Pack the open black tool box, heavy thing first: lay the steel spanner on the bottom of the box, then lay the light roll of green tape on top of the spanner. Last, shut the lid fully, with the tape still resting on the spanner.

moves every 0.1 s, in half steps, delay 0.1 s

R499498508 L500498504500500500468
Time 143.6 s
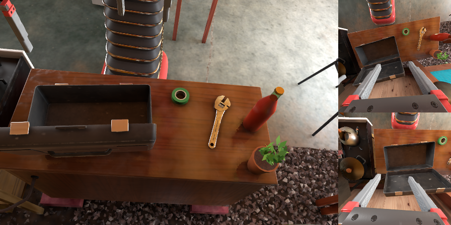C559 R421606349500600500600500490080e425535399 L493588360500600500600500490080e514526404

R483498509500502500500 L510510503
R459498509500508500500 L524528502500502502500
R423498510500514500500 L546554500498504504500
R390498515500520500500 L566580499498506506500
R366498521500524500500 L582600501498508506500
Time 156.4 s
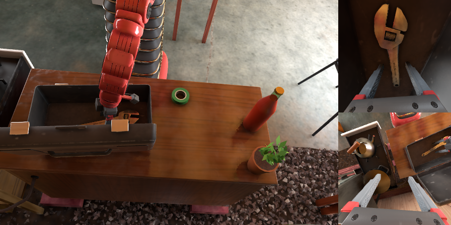C559 R373627357500600500592500460080e392555403 L457710357476597493529500404077e485614402

Le502510504
Le502512504
hold
L502494504e501526514
L500480502e502542526
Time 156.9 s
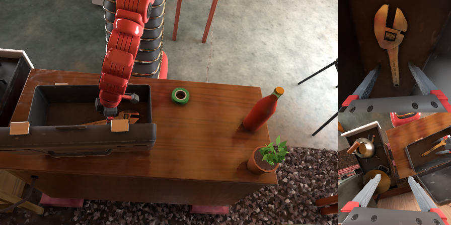C559 R373627357500600500592500460080e392555403 L457710357476597492529500404080e485615403

L500464504
L511448509502498500500
L527430512504494498500
L547414512506490496500
L572406524508484495500
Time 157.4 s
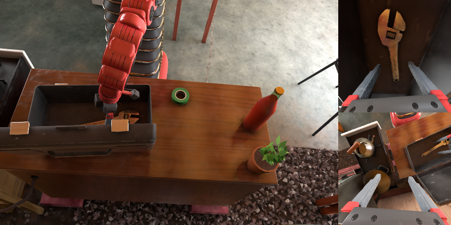C559 R373626357500600500592500460080e392555403 L459701358477597493531500405080e489624411

Re498504502 L596400532509480493500e567486515
L617406545511476491500
L624412552511474489500
L620434558513474491500e595480522
L610452557511476491500e598470524
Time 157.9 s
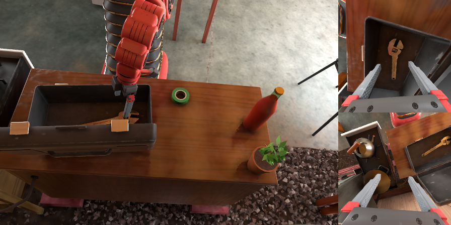C559 R373627357500600500592500460080e392555403 L479682366483598494545502411080e505623417

L604466556511478493500e600464524
L609486563513474491500e605464538
Re498504502 L623502570513470493500e606468549
L631526573511466491500e600486558
L633550573509464489500e589508565
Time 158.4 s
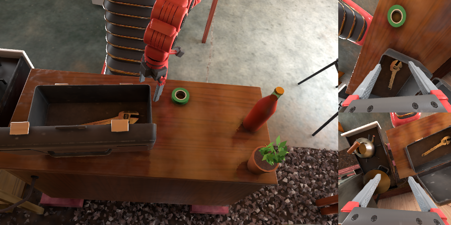C559 R373626357500600500592500460080e392555403 L502678378490599499561505421080e527617427

L623568566505462488500e573526568
L611580561503464488500e557532565
L592572548501470488500e538536553
L569560538501476490500e523538542
L542534521
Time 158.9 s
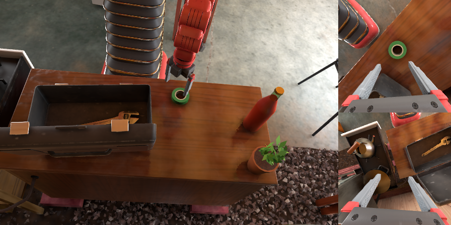C559 R373626358500600500592500460080e392555403 L526693390498600500579502438080e539623439

hold
L507504507
hold
hold
hold
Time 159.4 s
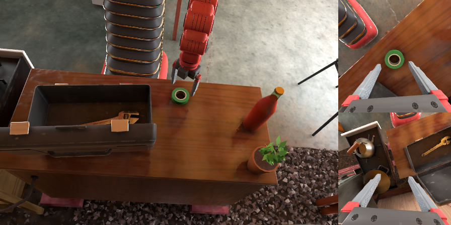C559 R373626357500600500592500460080e392555403 L530696392500600500581500442080e540625441

hold
hold
L502498500
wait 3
L500520502
L500542504
L498562504
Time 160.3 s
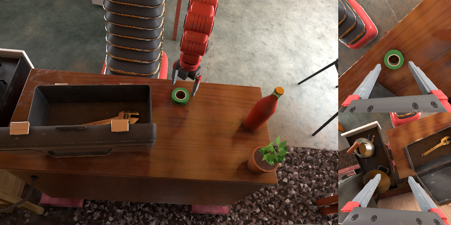C559 R373626358500600500592500460080e392555403 L530699392500600500581500442080e539627441

L498568504498498500500
L498560502
L500546502
L500526500
hold
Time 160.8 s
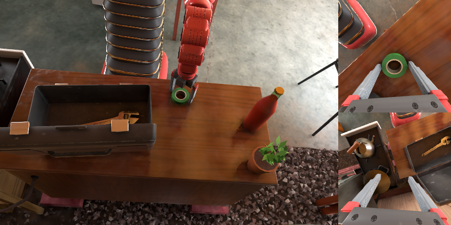C559 R373626357500600500592500460080e392555403 L530710392500600500582500442080e536632441

hold
hold
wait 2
L500498502500500500486
hold
hold
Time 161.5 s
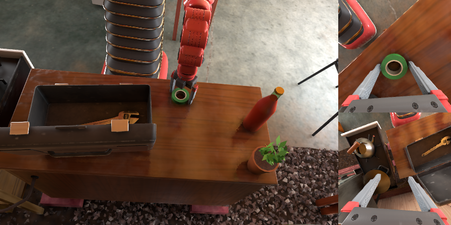C559 R373626357500600500592500460080e392555403 L530711392500600500582500442079e536633441

hold
L500494502
L500476502500500500493
L496452500500500500504
L485420493
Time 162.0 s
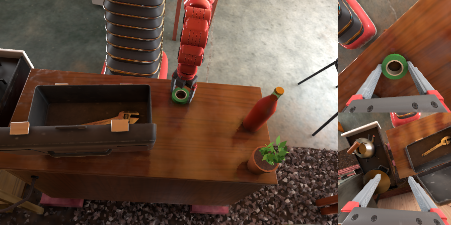C559 R373627357500600500592500460080e392555403 L529708392500600500582500442071e536632441

L471396482
L448380470
L431378460502500502500e473430440
L409384453e452426428
L394394445e428432420
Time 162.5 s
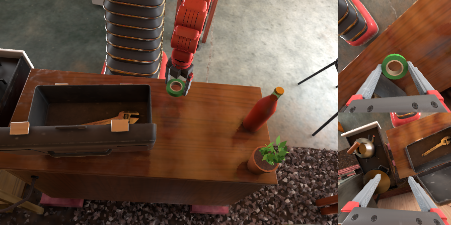C559 R373626358500600500592500460080e392555403 L519686386499600499582500442071e534620433

L380418442e400450422
Re498502502 L368444439e378462424
L362480441500502500500
L360512439
L376552444
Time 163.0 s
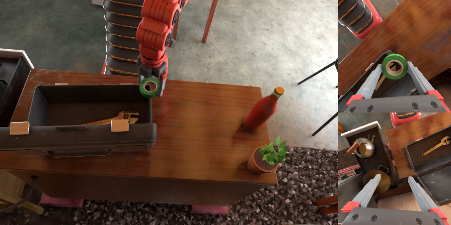C559 R373627357500600500592500460080e392555403 L493676373498600501581502442071e510613419

L400584448
L431610460496500496500
L458620471
L479606484e434520477
L493582491
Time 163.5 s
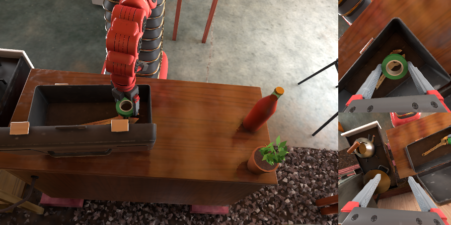C559 R373627357500600500592500460080e392555403 L477697364499600502582501442071e485615411

L502548496496502498500
L504522498
hold
hold
hold
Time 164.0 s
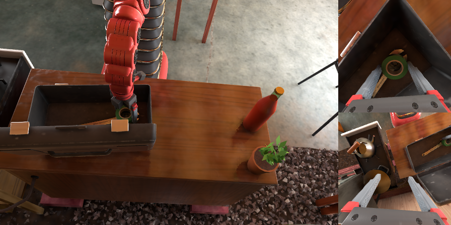C559 R373627357500600500592500460080e392555403 L477703364501600500581500441071e483617410

hold
hold
hold
L504498504
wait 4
L502500502
L502504502
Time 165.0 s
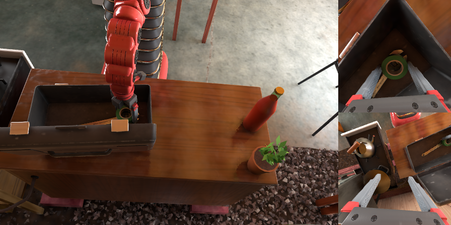C559 R373627357500600500592500460080e392555403 L478704364500600500581500442071e483617410

L504508502
L504510502
L504510502
L502510504
hold
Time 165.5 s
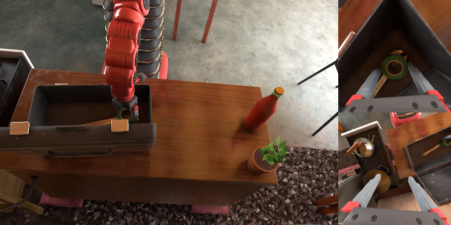C559 R373627357500600500592500460080e392555403 L478706363500600500581500442071e482617409

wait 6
L502498504
hold
hold
L502498504500500502510
hold
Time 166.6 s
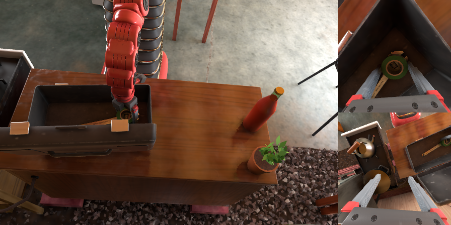C559 R373627357500600500592500460080e392555403 L478707364500600500581500442071e482617409

hold
hold
L502496504
hold
hold
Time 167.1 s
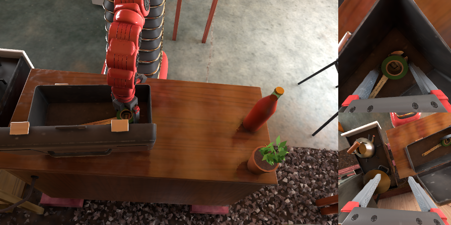C559 R373627357500600500592500460080e392555403 L478707364500600500581500441080e483617409

hold
L502478504
L500458502498500498500
L497426492491504493500
L488402477481510488500
L481384460468520479500
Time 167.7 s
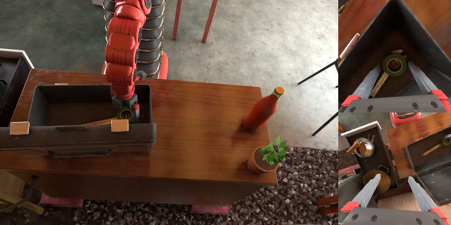C559 R373627357500600500592500460080e392555403 L477702363501600499581499441080e484617412

L472376446456530470500
L463376435447534466500
L459376431443536463500
L458378428441538463500
L454376428439538465500
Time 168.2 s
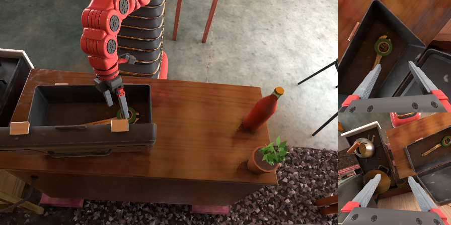C559 R373627358500600500592500460080e392555403 L472676351518591464562461432080e480617422

L453376430437538465500
L455378432437538465500
L453378432437540465500
L451376432436542467500
L453380434438540469500
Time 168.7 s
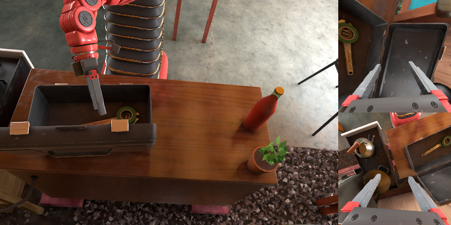C559 R373627357500600500592500460080e392555403 L462652337522562425530422445080e476619428

L455388438442538471500
L462406449452532476500
L473430462463526481500
L486458477479516488500
L493476489
